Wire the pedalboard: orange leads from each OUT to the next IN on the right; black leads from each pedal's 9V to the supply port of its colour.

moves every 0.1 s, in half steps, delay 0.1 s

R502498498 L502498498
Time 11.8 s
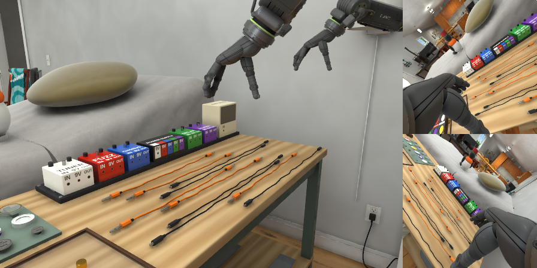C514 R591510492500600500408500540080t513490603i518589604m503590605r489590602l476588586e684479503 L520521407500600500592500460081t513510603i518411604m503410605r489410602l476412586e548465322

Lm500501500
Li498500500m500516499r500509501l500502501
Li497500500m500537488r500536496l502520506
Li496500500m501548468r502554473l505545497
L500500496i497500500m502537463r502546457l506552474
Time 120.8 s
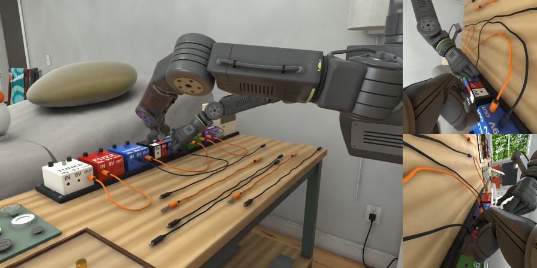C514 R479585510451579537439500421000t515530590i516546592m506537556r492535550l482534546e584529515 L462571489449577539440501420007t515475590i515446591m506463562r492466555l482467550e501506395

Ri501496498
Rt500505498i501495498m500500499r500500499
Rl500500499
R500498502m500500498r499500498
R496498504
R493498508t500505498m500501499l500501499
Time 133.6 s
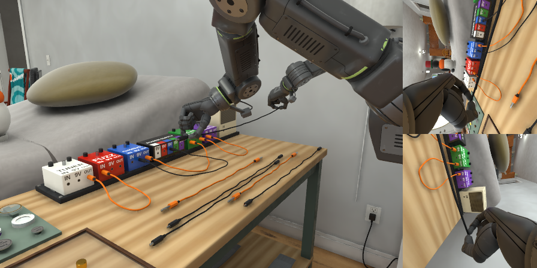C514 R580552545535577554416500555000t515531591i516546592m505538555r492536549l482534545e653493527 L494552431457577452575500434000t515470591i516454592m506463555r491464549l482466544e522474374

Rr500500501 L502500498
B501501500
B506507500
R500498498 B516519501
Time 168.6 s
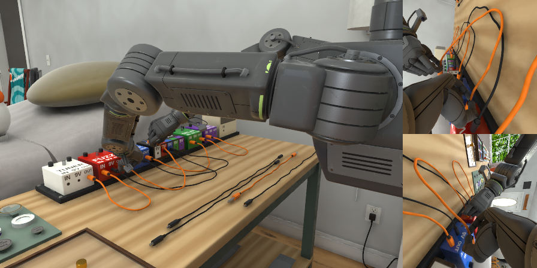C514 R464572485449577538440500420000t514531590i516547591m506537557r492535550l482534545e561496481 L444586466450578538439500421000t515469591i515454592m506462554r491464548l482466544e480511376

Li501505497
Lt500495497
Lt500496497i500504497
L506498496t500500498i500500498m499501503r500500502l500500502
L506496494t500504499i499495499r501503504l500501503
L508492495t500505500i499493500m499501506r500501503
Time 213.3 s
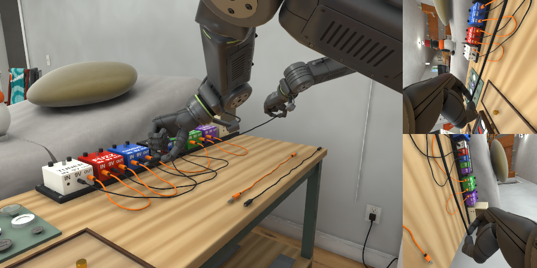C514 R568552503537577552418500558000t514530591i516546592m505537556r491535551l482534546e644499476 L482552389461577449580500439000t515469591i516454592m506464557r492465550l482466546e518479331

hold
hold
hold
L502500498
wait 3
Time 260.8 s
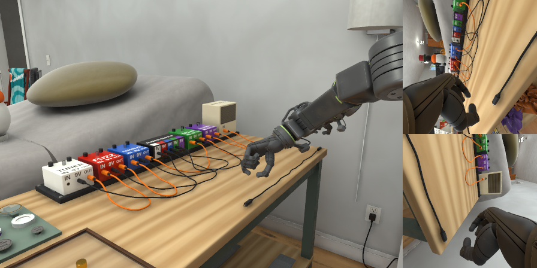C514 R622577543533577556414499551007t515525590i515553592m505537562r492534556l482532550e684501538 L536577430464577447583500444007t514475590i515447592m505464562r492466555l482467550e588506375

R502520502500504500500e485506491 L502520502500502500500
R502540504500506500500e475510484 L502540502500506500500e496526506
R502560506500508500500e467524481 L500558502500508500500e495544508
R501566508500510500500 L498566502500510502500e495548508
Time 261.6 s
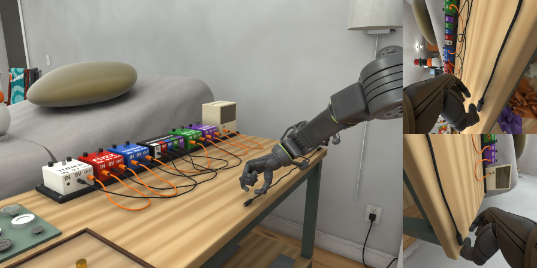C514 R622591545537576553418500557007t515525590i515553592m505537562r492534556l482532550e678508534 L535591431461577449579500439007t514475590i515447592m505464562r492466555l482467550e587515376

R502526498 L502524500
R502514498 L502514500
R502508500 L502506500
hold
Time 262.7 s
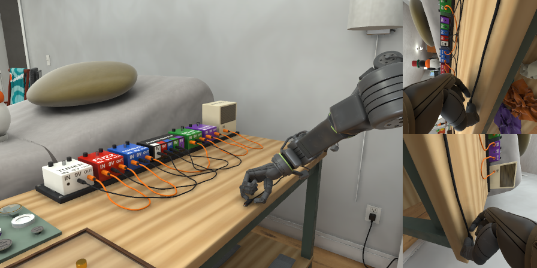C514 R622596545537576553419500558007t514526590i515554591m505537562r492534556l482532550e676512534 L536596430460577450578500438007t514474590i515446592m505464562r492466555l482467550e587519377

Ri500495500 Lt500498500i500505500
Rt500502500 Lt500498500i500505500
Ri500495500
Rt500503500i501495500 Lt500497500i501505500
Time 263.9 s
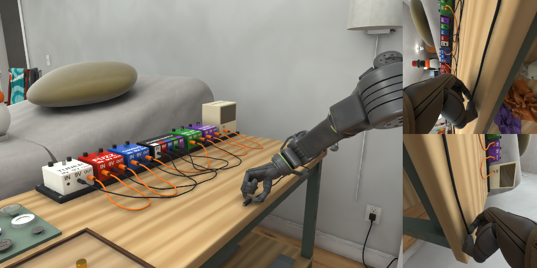C514 R622596545537576553419500558000t515531590i516547591m505537560r492534554l482533548e676512534 L535596431460577450578500438000t514469590i516453592m506463560r492466553l482467548e587519377

R502448500r500500498l500500498 L502448498m500500497r500500498l500500498
R502416500t500504499i500497499m500500497r500500498l500500498e519442508 L504414500t500496498i500504498l500500498
R504390500t500503499m500500499r500501498l500501499e514412495 L504390500t500497499r499499499l500500499
R502376500e515388483 L504374500m500500501
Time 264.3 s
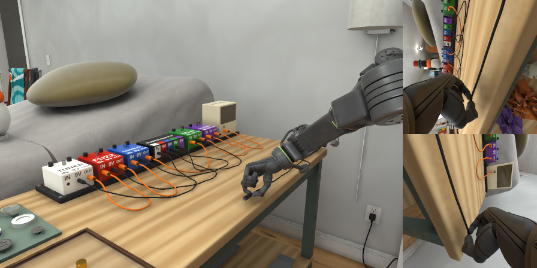C514 R622589545537576552419500558000t514531590i516546592m505537556r492533551l483533546e678507535 L535590430460577450578500438000t514469591i516454592m506463556r492466550l482466545e587516374

R502370500m500500501e520384477 L502368500l500500501
R502374500e526400480 L502372498
R504382500t501504498e529418484 L502382500t501496498
R504398500t501503498e526426480 L502398500
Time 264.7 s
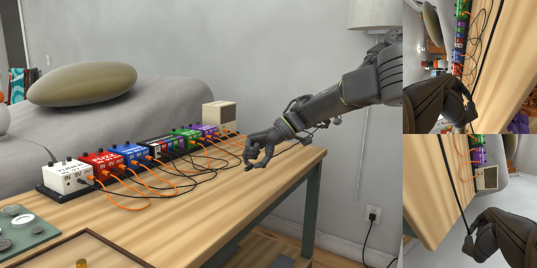C514 R622572545537577553419500558000t514531591i515546592m505537556r492534550l482534545e682490532 L536572431460577450578500437000t514469591i516454592m506463556r491465550l482466545e589508369

R502412500e520436477 L502414500i501503499
R502436500e514454481 L502436500t500497499
R502462500t500503499e509476489 L502462500
L502482500
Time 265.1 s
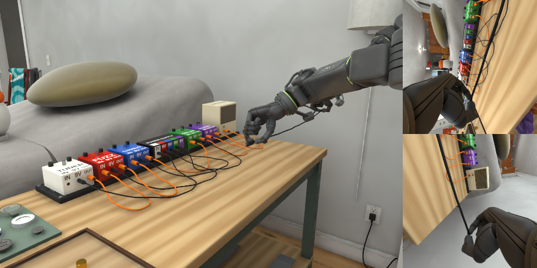C514 R622555545537577552419500558000t515531590i515546592m505537556r492534550l482534545e686478529 L536555431460577450578500437000t515469591i516454592m506463556r491465550l482466546e591502366

hold
hold
hold
hold
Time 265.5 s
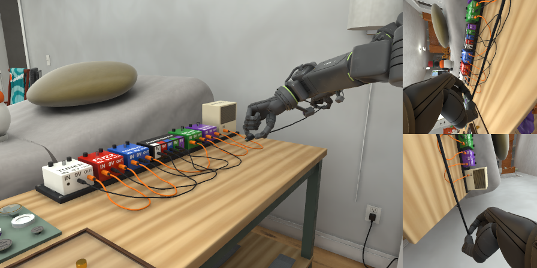C514 R622552545538576552419500558000t514531591i515546592m505537556r492534550l482534545e686477528 L535552431460577450578500438000t514469591i516454592m506463557r491465550l482466546e591502366

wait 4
B502500500
B509500500
R502500502 B519500500
B530500500
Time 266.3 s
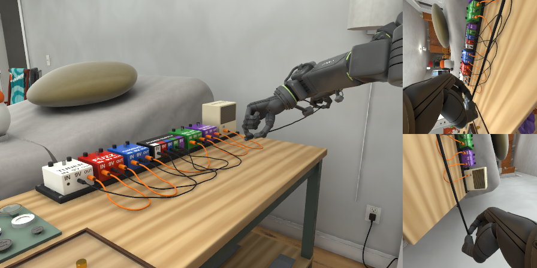C514 R621552546537576553419499558000t514531591i515546592m505537556r492534550l482534545e685477529 L534551431460577450578500438000t514469591i516454592m506463557r491465550l482466546e590502367

R498504506498500500500 B539500500
B546500500
B551500500
B554500499
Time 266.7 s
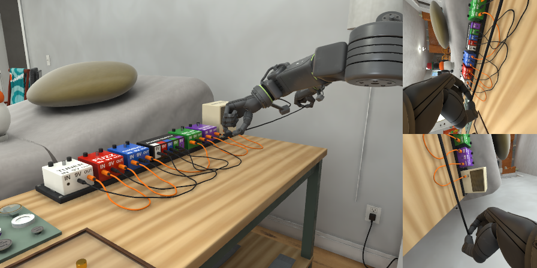C514 R609552555537577552419500558000t514531591i515546592m505537556r492534550l482534545e673478538 L522552440460577450578500438000t514469591i516454592m506463557r491465550l482466546e578502376

B556500499
B556500500
B554500500
B549500500
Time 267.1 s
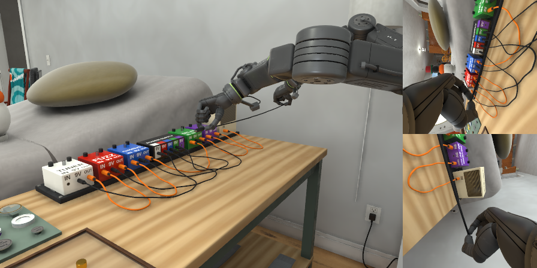C514 R588552570537577552419500558000t514531591i515546592m505537556r492534550l482534545e655477552 L502552456460577450578500438000t514469591i516454592m506463557r491465550l482466546e559502390

B543500499
B535500500
B527500500
B517500500
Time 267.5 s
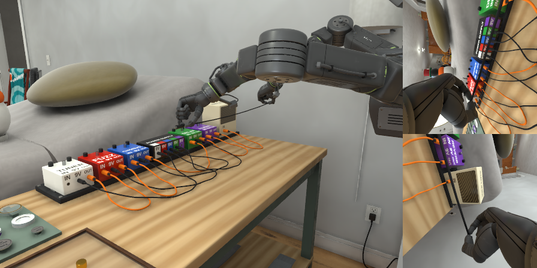C514 R575552581538577552419500558000t514531591i515546592m505537556r492534550l482534545e641477563 L488552466460577450578500437000t514469591i516454592m506463557r491465550l482466546e545502401

hold
hold
hold
hold
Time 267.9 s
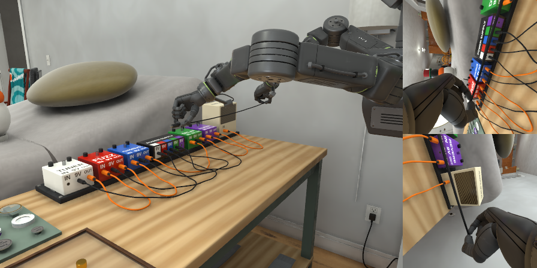C514 R573552582538577552419500558000t514531591i515546592m505537556r492534550l482534545e637477566 L486552468460577450578500437000t514469591i516454592m506463557r491465550l482466546e541502403

hold
hold
hold
hold
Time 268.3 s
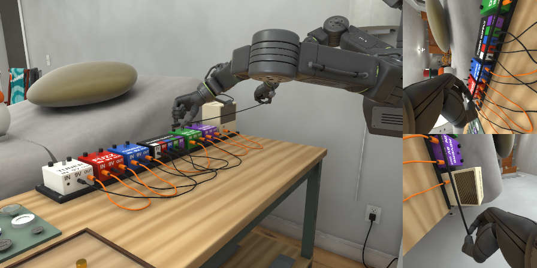C514 R572552582538577552419500558000t514531591i515546592m505537556r492534550l482534545e637477565 L486552468460577450578500437000t514469591i516454592m506463557r491465550l482466546e541502403

hold
hold
hold
Le498514500
Le496530496
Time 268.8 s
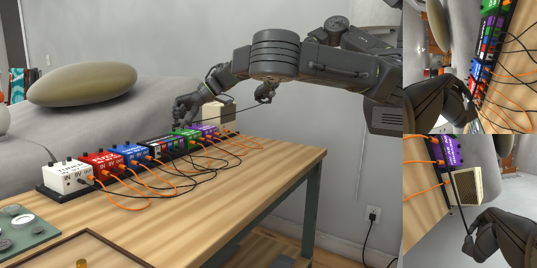C514 R573552582538577552419500558000t514531591i515546592m505537556r492534550l482534545e637477566 L486552468460577450578500437000t514469591i516454592m506463557r491465550l482466546e541502403

Le494544498
R500498498 L502498502e494544500
R479500484500490500500 L507500517500508500500e496524504
R454500468500480500500 L513500537500520500500
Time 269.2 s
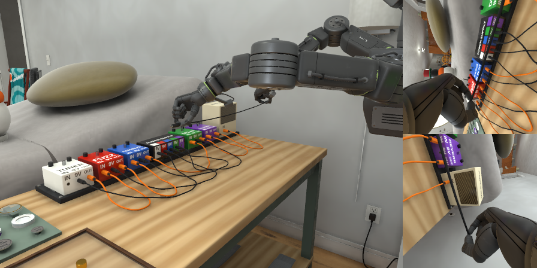C514 R573552582538577552419500558000t514531591i515546592m505537556r492534550l482534545e637477565 L486552468460577450578500437000t514469591i516454592m506463557r491465550l482466546e541507403

R428502448500468500500 L520504558500532500500
R411504435500460500500 L522508572500540500500
R405508430500454500500e453534482 L524514578500546500500
R403508430500452502500e458548493 L524518578500548500500
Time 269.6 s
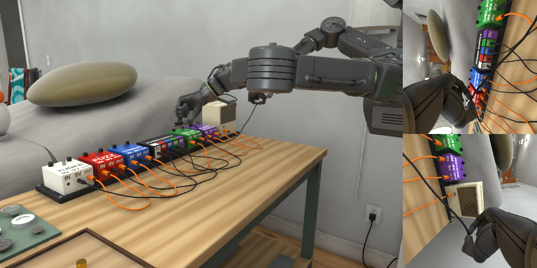C514 R564552577532577556413500549000t514531591i515546592m505537556r492534550l482534545e632479562 L487552474455577455570500429000t514469591i516454592m506463557r491465550l482466546e540509405

R407510435500452502500t501504498e464562503 L524520576500548502500
R413512437500452502500i501496498e467570507 L522524572502548502500t501496498i500504498
R418514441500450502500e469568506 L521528568502548500500
R422516446500450502500t501505498i501495497m500500499r500501499l500501499e474566504 L519532564502548500500m500500499
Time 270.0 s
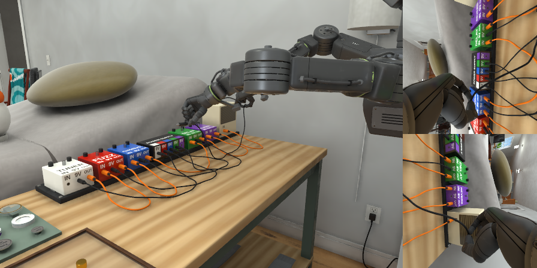C514 R548554566516577562403501525000t514531591i515546592m505537556r492534550l482534545e625487562 L491556487444576468549499413000t514469591i516454592m506463557r491465550l482466546e539510408

R426518450500450502500e474556498 L517534560500548500500t501495497i501505497r500499499l500500499
R429518454500452502500m500501498r500501498 L516538555500548500500m500499498
R433520457500452502500 L512538553500546500500r500499498
R437520461500450502500 L510540551502546500500l500499499
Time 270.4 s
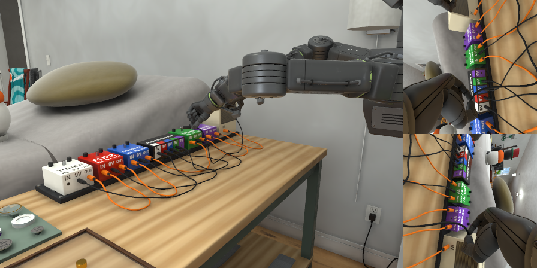C514 R532557556497577564400501494000t515531591i516546592m505537555r492535549l482535544e621496561 L493562500437576486521499402000t514469591i516454592m506463555r491465550l482466545e538512411

R443522463500450502500 L508542547502548500500
R446522468500450502500 L509542543500548500500
R450524472500452502500 L509542541500548500500
R454524476500452502500 L507542537500548500500
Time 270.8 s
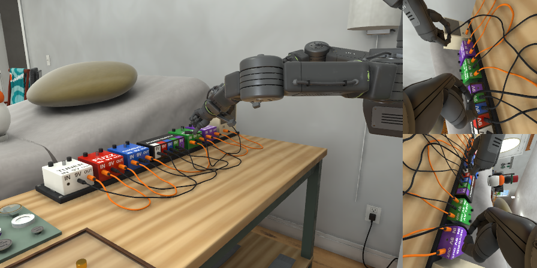C514 R521561550480577561405501468000t515531591i515546592m505538554r492535548l482535544e618501559 L494569508436577503494500400000t514469591i516454592m506462555r491464548l482465544e537514414

R457524483500452502500 L503540532500548500500
R463522487498452502500 L498536530502546500500
R467520489498452502500e489538491 L494532528502544502500
R469518492500452502500e487550491 L492530527502544502500
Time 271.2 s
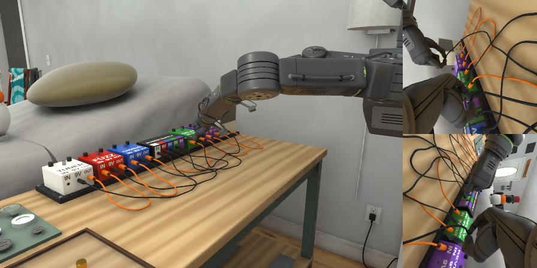C514 R513565547464577553418501443000t515531591i515546592m505538554r492535548l482535544e615506558 L495577514440577520467499405000t514469591i516454592m506462555r491464548l482465544e537512420

R472518496500456502500 L494530522502542500500
R476516500500460502500 L497526518502540500500
R480518504500470502500 L495524516502530500500
R481520507 L493524517
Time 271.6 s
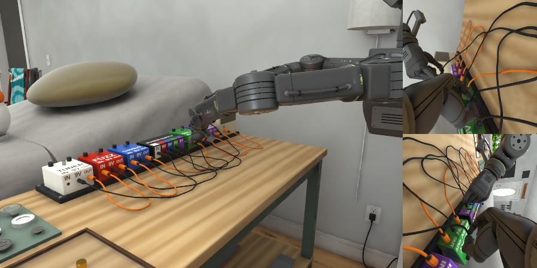C514 R507568545452577542434500425000t515531591i515546592m505538554r492535548l482535544e614514556 L493582519446577534447499415000t515469591i516454592m506462555r491464548l482465544e537524423

R488516505 L493518513
R494510502 Lt500496498i500504498
Ri501496498 L500504502t500497499m500501501r500500501l501501501
Rt500503498i500497498 Lm500501502r500501502
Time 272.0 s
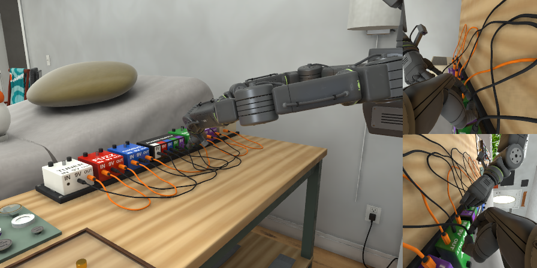C514 R504571546449577538440500420000t515531591i515546592m505538554r492535548l482535544e612522554 L492585521448577538440500420000t515469591i516454592m506462555r491464548l482465544e537530427

Rm500499501r500500501l500499501 Li501503498
R504498500m500499502r500500502 Ll500500501
Ri501497498
hold
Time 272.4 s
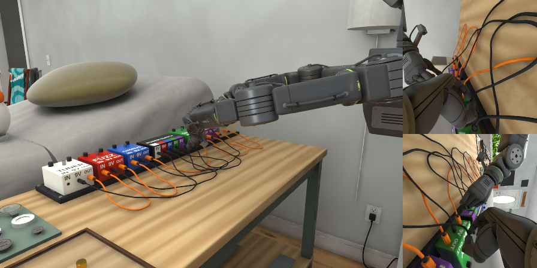C514 R504571546449577538440500420000t514531591i515546592m505537555r492535549l482534545e612522553 L492586521448577538440500420000t514470591i516454592m506463556r491465550l482466545e537530427

L502496502
L500496502498500496500
L500496504496500494500
L498496504494500494500
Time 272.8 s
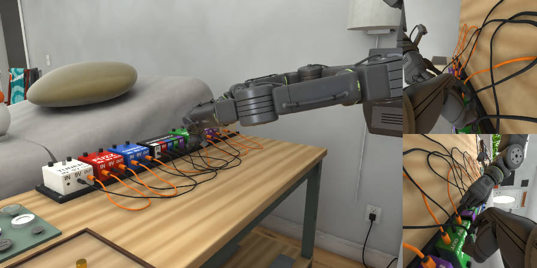C514 R504571546449577538440500420000t514531590i516546592m505537556r492535550l482534545e612522553 L492586521448577538440500420000t514469591i516454592m506463556r491465550l482466546e537530427

L498496504
L496496506
L495498508
L493498508
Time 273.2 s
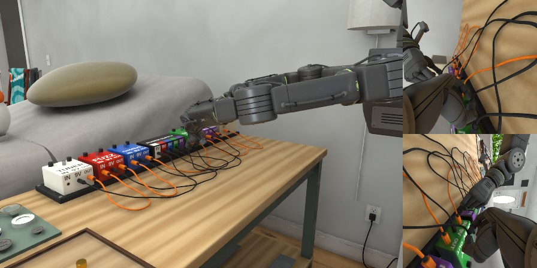C514 R504571546449577538440500420000t514531590i516546592m505537556r492535550l482534545e612522553 L491585522451579536440500420000t514469591i516454592m506463556r491465550l482466546e537530430

L491498507
L491498507
L493498508
L495498508
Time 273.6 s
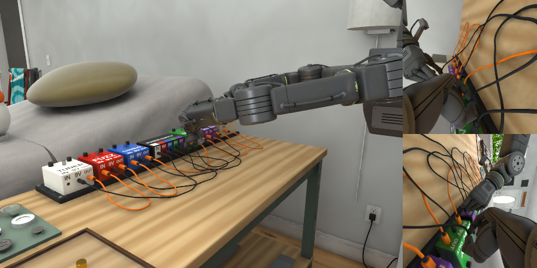C514 R504571546449577538440500420000t514531590i516546592m505537556r492535550l482534545e612522553 L489585523451579536440500420000t515470591i516454592m506463556r491465550l482466546e538531432

Lt500496498i500504498
Lt499495498i500505498
L500498502t499495498m500500499r500500499
Li501505498r500499499l500500499
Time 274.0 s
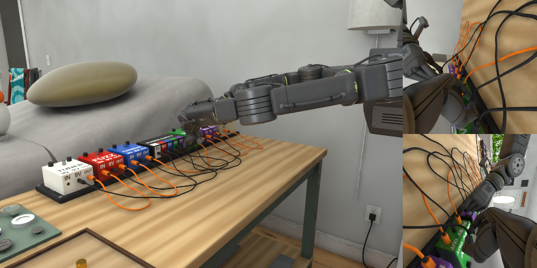C514 R504571546449577538440500420000t514531590i516546592m505537556r492535550l482534545e612522553 L489585524451579536440500420000t516470591i516454592m506463556r491465550l482466546e538531433

Lm500499498r500499498
L496498502
L494498506l501500499
L489498507
L487500509
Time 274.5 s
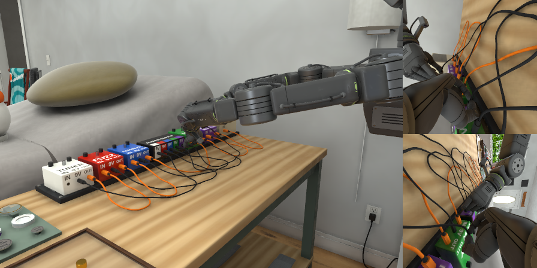C514 R504571546449577538440500420000t514531590i516546592m505537556r492535550l482534545e612522553 L489585524451579536440500420000t516470591i516454592m506462555r491464549l482466545e538531434

L485500511
L483502511
L485500509
L488498505500498500500
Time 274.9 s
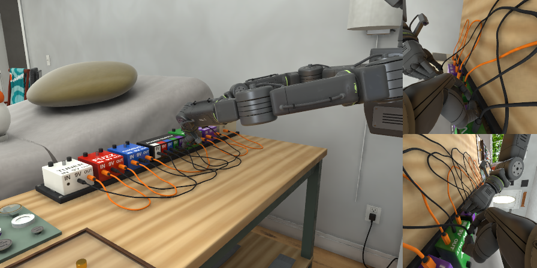C514 R504571546448577538440500420000t514531590i516546592m505537556r492535550l482534545e612522553 L488585525451579536440500420000t517470591i516454591m506462554r492464548l482466544e538532436

L494496502
L502496498
L506496494
L509496493
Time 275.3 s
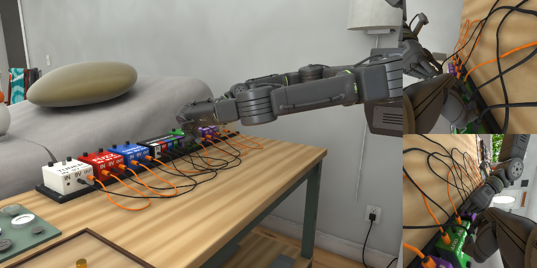C514 R504571546449577538440500420000t514531590i516546592m505537556r492535550l482534545e612522553 L487586525451580536440500420000t517470591i516454591m506462554r492464548l482466544e538532436

L511496493
hold
Lt500497498i501504498m500500501
Lr500500501l500500501
